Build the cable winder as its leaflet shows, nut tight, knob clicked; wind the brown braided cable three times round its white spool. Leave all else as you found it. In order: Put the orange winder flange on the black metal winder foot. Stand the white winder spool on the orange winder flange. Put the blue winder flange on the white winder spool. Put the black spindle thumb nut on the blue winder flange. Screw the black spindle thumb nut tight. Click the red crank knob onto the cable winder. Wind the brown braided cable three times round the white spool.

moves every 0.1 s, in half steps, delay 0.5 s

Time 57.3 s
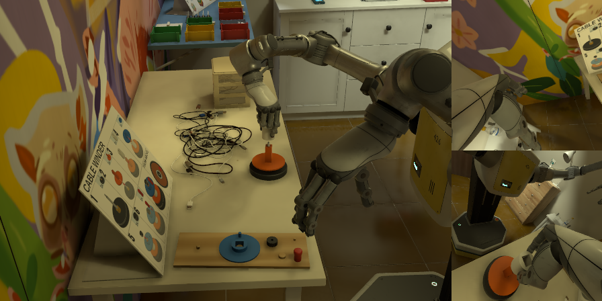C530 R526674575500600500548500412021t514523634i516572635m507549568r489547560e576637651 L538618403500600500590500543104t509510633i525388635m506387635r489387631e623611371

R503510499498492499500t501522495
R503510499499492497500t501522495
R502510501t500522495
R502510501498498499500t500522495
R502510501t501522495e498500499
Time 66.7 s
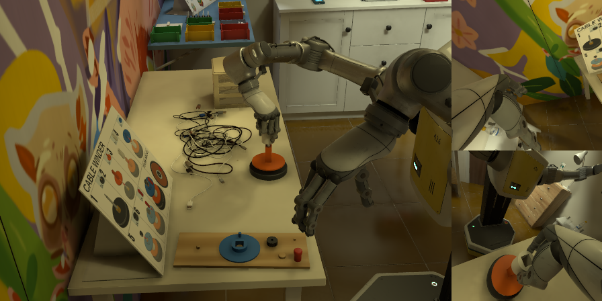C530 R526676575504600506558502418022t514522634i516571635m507549568r489547560e570639647 L538618403500600500590500543104t509510633i525388635m506387635r489387631e623611371

R501500503498502499500t500523495
R500502504497504498500t500523495
R500504504t500523495
R501506503t500523494
R502508501t500523494
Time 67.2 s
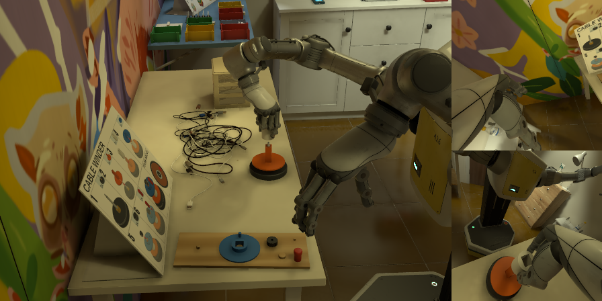C530 R526674575504600506558502418022t514522634i516571635m507549568r489547560e570638647 L538618403500600500590500543104t509510633i525388635m506387635r489387631e623611371

R503510499t500523495
R502510501t500523495
R502510501t500523495
R502510501t500523494
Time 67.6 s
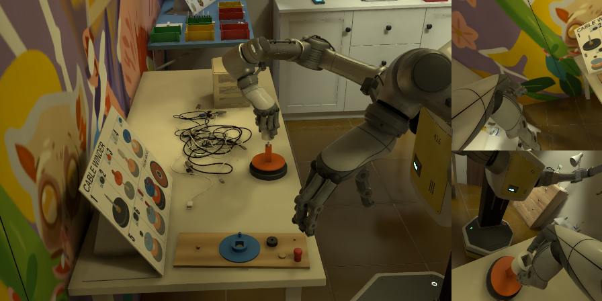C530 R526676575505600504556500417022t514522634i516571635m507549568r489547560e570639647 L538618403500600500590500543104t509510633i525388635m506387635r489387631e623611371

R502510501t500523494
R502510501t500523494
R502508501t500522495
R503508502t500522495
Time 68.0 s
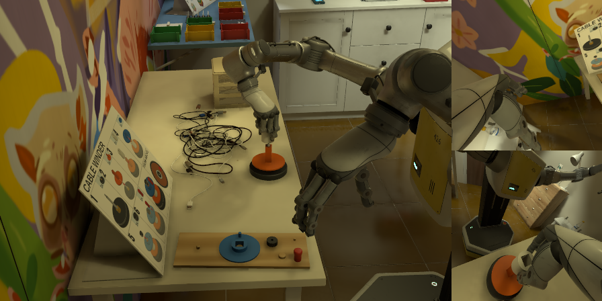C530 R526678575505600504556500417022t514522634i516571635m507549568r489547560e570640647 L538618403500600500590500543104t509510633i525388635m506387635r489387631e623611371

R503510502t500522495
R502510501t500523495
R503510499t500522495
R502514501t500522495
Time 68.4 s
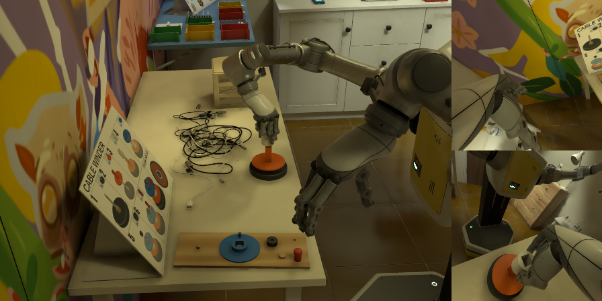C530 R526680575505600504556500417022t514522634i516571635m507549568r489547560e570642648 L538618403500600500590500543104t509510633i525388635m506387635r489387631e623611371

R502518501498500499500t500522495
R502500501500500500500t500522495
Rt500524494
Rt499522495
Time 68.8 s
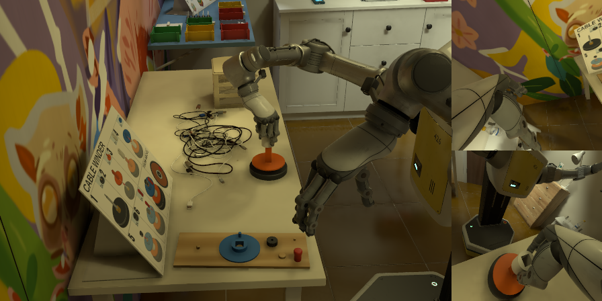C530 R526682575505600504556500417022t514522634i516571635m507549568r489547560e571642648 L538618403499600500590500543104t509510633i525388635m506387635r489387631e623611371

Rt499522495
R502496501t499521495
Rt499521495
R502496501t499517496i503484495
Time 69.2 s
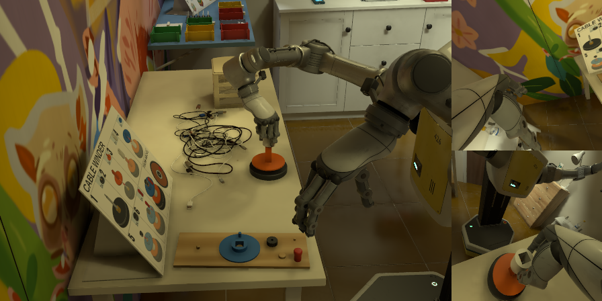C530 R526682575505600504556500417020t514523634i516570635m507549568r489547560e571643648 L538619403500600500590500543104t509510633i525388635m506387635r489387631e623611371

R502482501498500499500t498509498i502492498r500500499
R502464501t498509498
R500458500t498509498
R500464500t498509498
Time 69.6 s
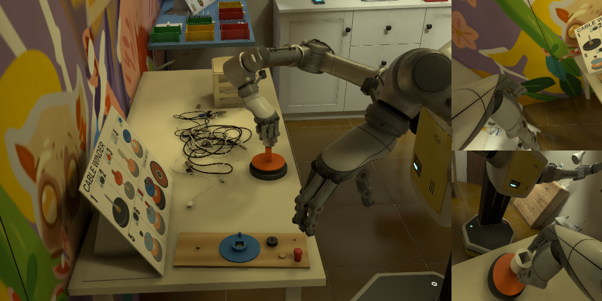C530 R526682575505600504556500417020t514524634i516570635m507549568r489547560e571643648 L538618403499600500590500543104t509510633i525388635m506387635r489387631e623611371

R500478500t498510498r500500501
Rt498510498
Rt498510498
Rt498510498
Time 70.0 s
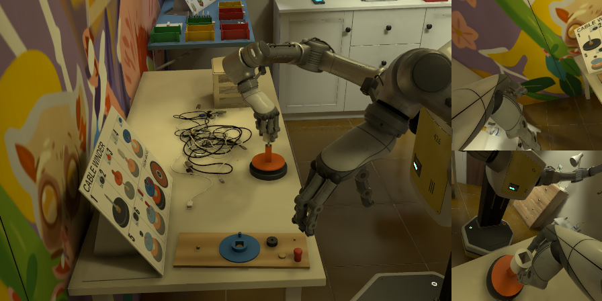C530 R526676575505600503556500417020t514523634i517571635m507549568r489547559e570640647 L538618403500600500590500543104t509510633i525388635m506387635r489387631e623611371

Rt498510498
R504498500501492505500t498510498
R504498500503486511500t498510498
R505498499505484512500t498510498
R503500499503486511500t498510498
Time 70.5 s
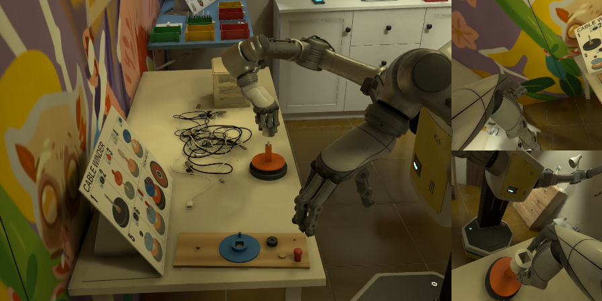C530 R526673575506600503556500417021t514523634i517571635m507549568r489547560e570639647 L538618403500600500590500543104t509510633i525388635m506387635r489387631e623611371

R503506499t498510498
R502510501501496503500t498510498
R502510501t498510498
R502508501t498510498
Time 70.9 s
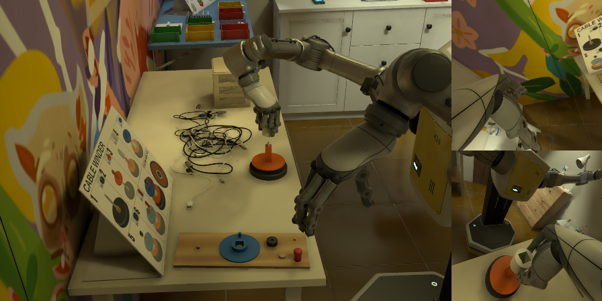C530 R526673575499600505562505422021t514523634i517571635m507549568r489547560e569639646 L538618403500600500590500543104t509510633i525388635m506387635r489387631e623611371

R502510501t498510498
R502510501t498510498
R503510502t498510498
R503510502t499510498
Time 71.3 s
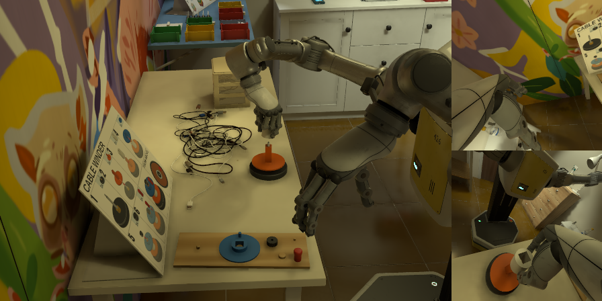C530 R526675575496600506566507425021t514523634i517571635m507549568r489547560e569640646 L538618403500600500590500543104t509510633i525388635m506387635r489387631e623611371

R502510501t499510498
R502510501t499510498e500500500
R502510501t499510498
R502508501t499510498
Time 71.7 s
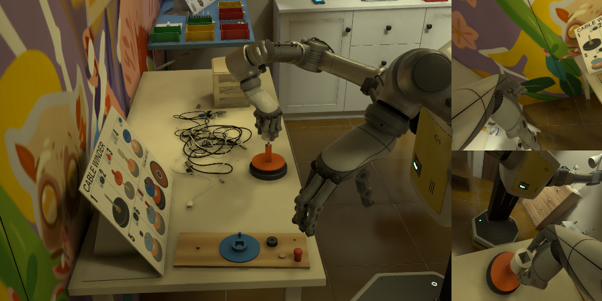C530 R526678575496600506566507425021t514523634i517571635m507549568r489547560e569641647 L538618403500600500590500543104t509510633i525388635m506387635r489387631e623611371

R503510499t499510498
R502510501t499509498
R502510501t499509499
R502510501t499509499
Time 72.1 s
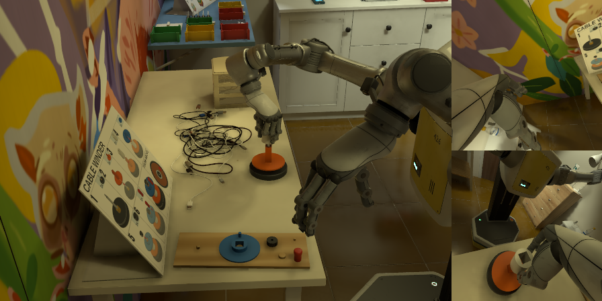C530 R526680575496600506566507425020t514523634i517571635m507549568r489547560e570641647 L538618403500600500590500543104t509510633i525388635m506387635r489387631e623611371

R502512501t499511498i501491498
R502514501t499514497i501489497
R502514504t499515497i501487497
R502514504t500517497i502485496
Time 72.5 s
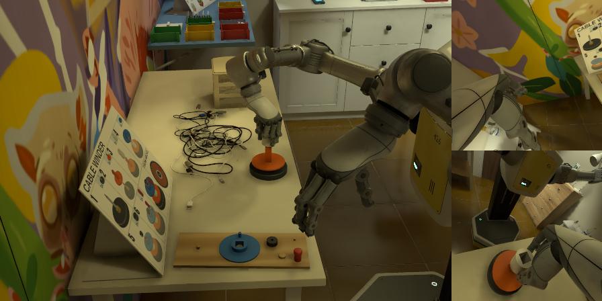C530 R526682575496600506566507425020t514523634i517571635m507549568r489547560e570643647 L538618403500600500590500543104t509510633i525388635m506387635r489387631e623611371

R502516504t500518496i503483495
R504518505t500520495i503481494
R503518506t499518495
R503518506t499519495i503480494
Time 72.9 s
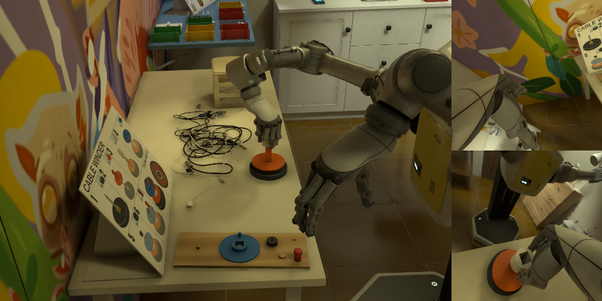C530 R526684574496600506566507425019t514524634i516570635m507549568r489547560e570644647 L538619403500600500590500543104t509510633i525388635m506387635r489387631e623611371

R503512506t498510498i503486496
R505514507t497508498i502488496
R502498504500500500500t497506499i502491497
Rt497504499i501493498
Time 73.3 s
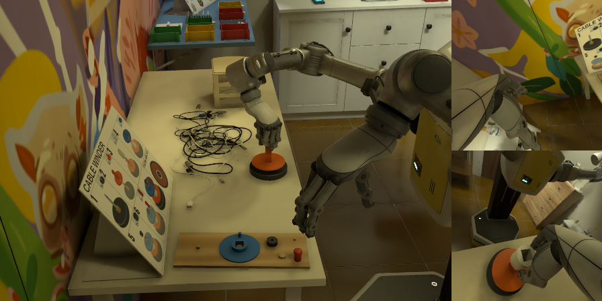C530 R526687574496600506566507425007t516533632i517564634m507549567r489547560e570645647 L538619403500600500590500543104t509510633i525388635m506387635r489387631e623611371

Rt497506499i501491498
Rt497506499i501490498
R502498504t497506498i502489497
Rt497508498i502488497
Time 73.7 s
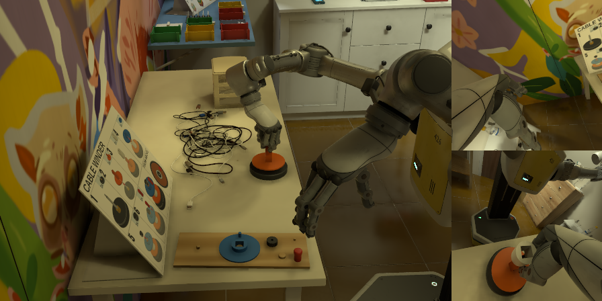C530 R525688573496600506566507425004t516534632i518562633m507549567r489547560e569646647 L538619403500600500590500543104t509510633i525388635m506387635r489387631e623611371

R502498504t496505499i501492498
R504484505t496502500i501495499
R503466506t497500500i501498499m500500501r500499501
R503448506t497499500i500499500m500499503r500499502
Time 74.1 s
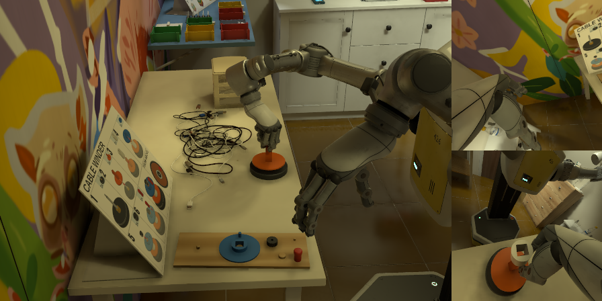C530 R525688574496600506566507425004t516535633i517561634m507549567r489547560e569646647 L538618403499600500590500543104t509510633i525388635m506387635r489387631e623611371

R503436506t499497501i499506501m500499504r500499503
R503446506t500498501i498511501m499499511r500498509
R502462504t499497501i498511501
R502482501i499507500r500498507
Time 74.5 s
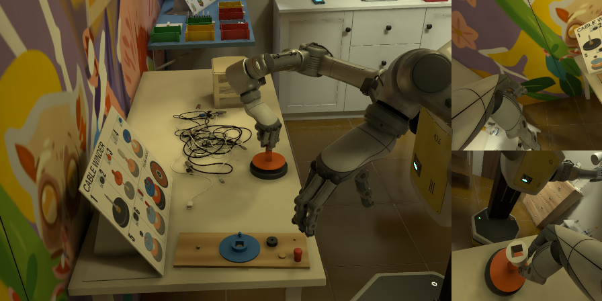C530 R525685574496600506566507425003t516535633i518559634m507549568r489547561e569644647 L538619403500600500590500543104t509510633i525388635m506387635r489387631e623611371

hold
Ri500501500m500500501
hold
hold
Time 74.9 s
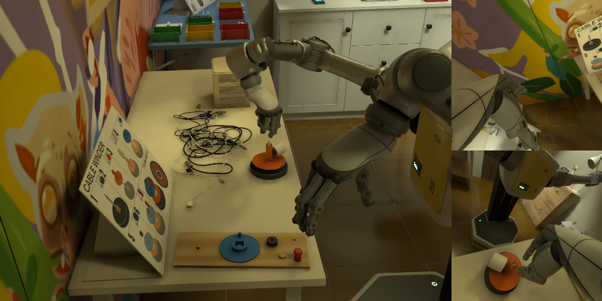C530 R526674575496600506566507425009t516532634i517567635m507547578r489544568e569640646 L538618403499600500590500543104t509510633i525388635m506387635r489387631e623611371

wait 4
R518500517490498508500t500499500i500501500
R534502534481496517500t499495500i499505500
R549504552471496525500t499492500i500508500
R556508558464494530500t498490500i499511500
R554516557462494533500t498489499i500511500
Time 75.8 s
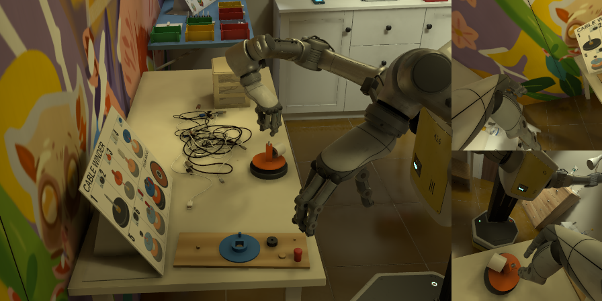C530 R526673575496600506566507425012t515531635i517570635m507547580r489543571e569639646 L538618403500600500590500543104t509510633i525388635m506387635r489387631e623611371

R547524546463494532500t498489499i500511500
R534532534467494529500t498489500i500511500
R522538522469494528500t499492500
R515544511470494527500
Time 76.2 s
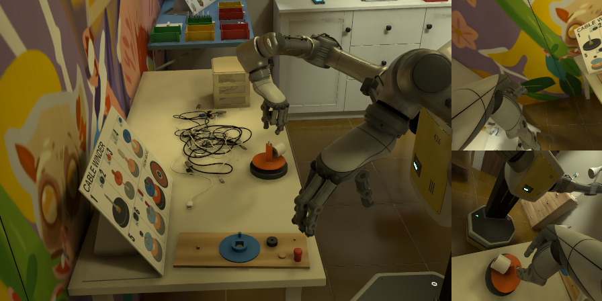C530 R532674582482598490567505426020t514525635i516576635m507547580r489543571e589640660 L538618403500600500590500543104t509510633i525388635m506387635r489387631e623611371

R507546504472494523500e541486505
R503544499476496521500e521498503
R500536496483496518500
R499520497
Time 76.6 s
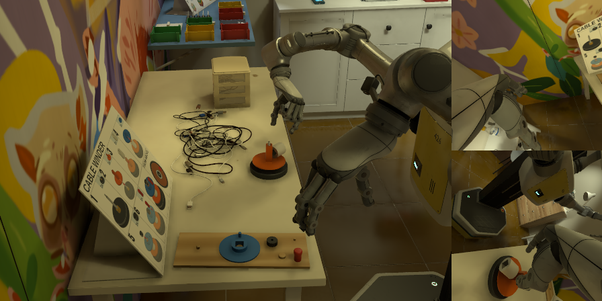C530 R540679589461585465569502428041t512512634i516590636m506547580r489543571e614635669 L538618403499600500590500543104t509510633i525388635m506387635r489387631e623611371

hold
R503498499500500500500
hold
hold
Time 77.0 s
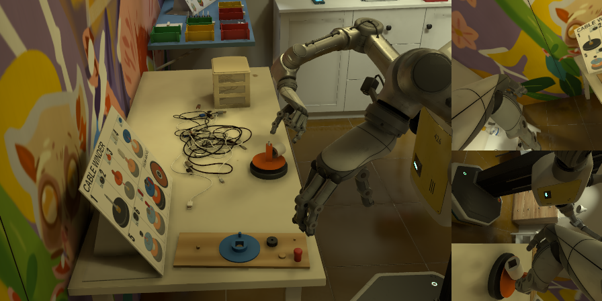C530 R540688589450569448571500430044t512509634i516593635m506547580r489543571e621634670 L538618403500600500590500543104t509510633i525388635m506387635r489387631e623611371

hold
R495510493t501504500i500497500
R489520484500498500500t501508500i500493500
R486524480t502511500i500490500
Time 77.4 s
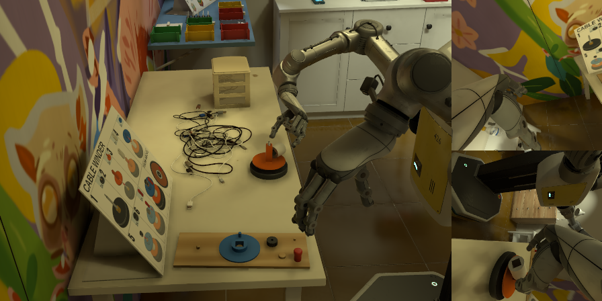C530 R540690589448567446572500431044t512509634i516593635m506547580r489543571e621634670 L538618403500600500590500543104t509510633i525388635m506387635r489387631e623611371

R487522483t502510500i500489500
R494512490t501508500i500489500
R500502496t501507500i500489500
Rt501507500i500495500
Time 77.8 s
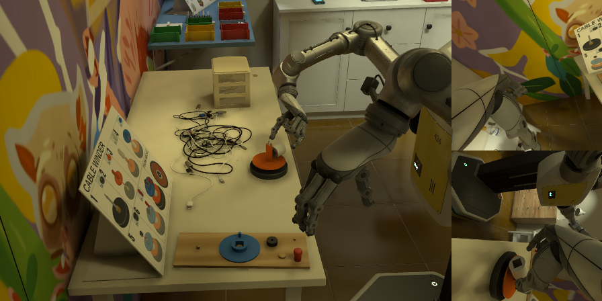C530 R539692587449567446573500431040t512513634i516590635m506547580r489543571e618637670 L538618403499600500590500543104t509510633i525388635m506387635r489387631e623611371

Rt499497500
Rt500505499i501491498m500500499r500501499
Rt500513497i502483496m500500496r500500497
Rt502521495i503479494
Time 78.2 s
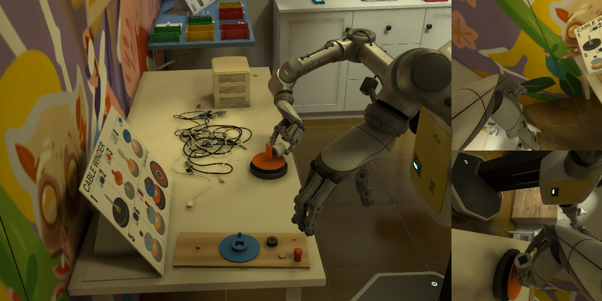C530 R537695585449567446573500431023t514523634i516577636m506547580r489543571e615642670 L538618403500600500590500543104t509510633i525388635m506387635r489387631e623611371

Rt501521495i502481495m500500497r500500497
Rt502523494i503479494m500500497r500500497
Rt502522495m500500497r500500497
Rt502522495m500500497r500500497
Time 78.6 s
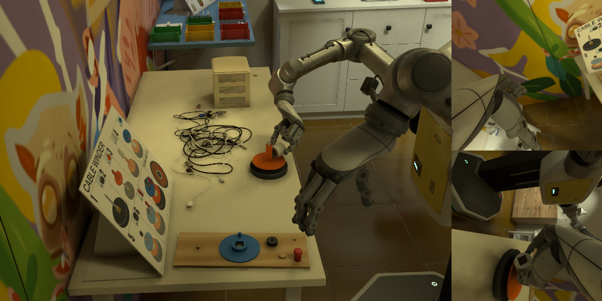C530 R537695585449567446573500431022t514523634i517574635m507547578r489544570e615642670 L538618403500600500590500543104t509510633i525388635m506387635r489387631e623611371

Rt502522495m500500497r500501497
Rt502522495m500500497r500501497
Rt502522495m500500497r500501497
R502496501t502522495m500500497
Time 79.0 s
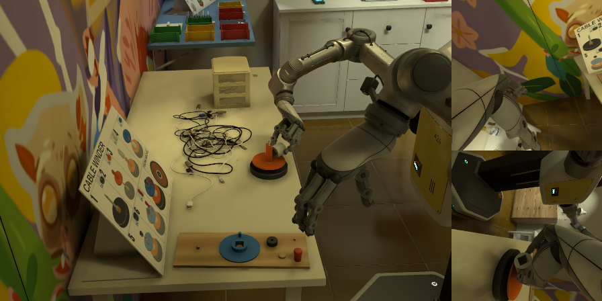C530 R537695585449567446573500431020t514524634i517574635m507547574r489543566e615641670 L538618403500600500590500543104t509510633i525388635m506387635r489387631e623611371

R503480502t502522495m500501498r500501498
R506460506t502522495m500501498
R508446507t502522494m500501499r500502499
R508440507t502522494
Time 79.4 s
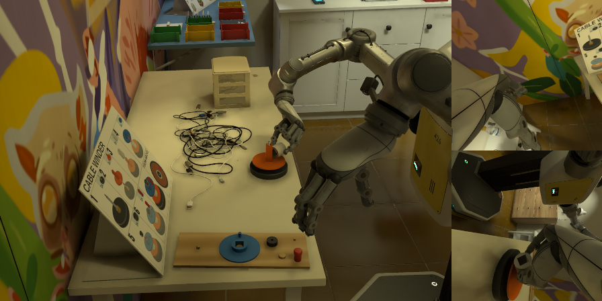C530 R537695585449567446573500431020t514524634i517574635m507547570r489544562e615641670 L538618403500600500590500543104t509510633i525388635m506387635r489387631e623611371

R505444503t502522495
R500454500499500497500t502522495
R498466496499512481500t503522495
R494476494501524466500t503522494
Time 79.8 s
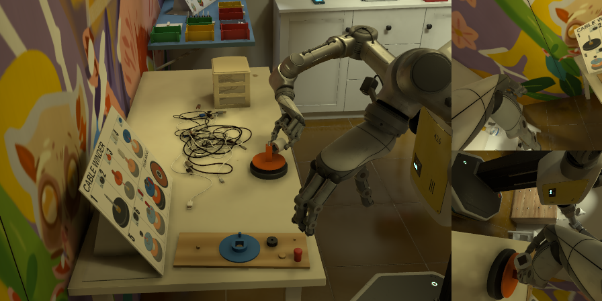C530 R538688586449567446573500431021t514524634i517574635m507548568r489546561e617637670 L538618403500600500590500543104t509510633i525388635m506387635r489387631e623611371

R492480490501528459500t503522494
R492482490502530457500t503522494e471504494
R490484489502530457500t503522495e469504493
R487486490502530457500t503521495e471504494
